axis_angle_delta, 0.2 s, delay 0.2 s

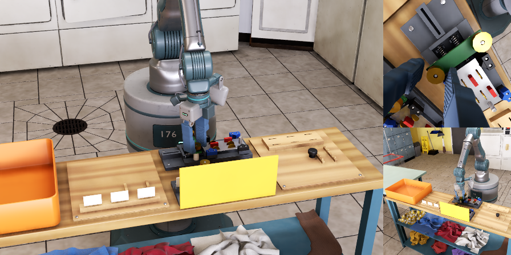R 480 55 868, -5 5 -100, -71 70 7, 38. Base. Camera 1927 -116 1725, -87 9 -48, 10 99 0

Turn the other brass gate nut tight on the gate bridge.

position: -0.4 -1.5 0.0; rotation: 0.00 0.00 1.00 52.4
base: 0.0 0.0 0.0
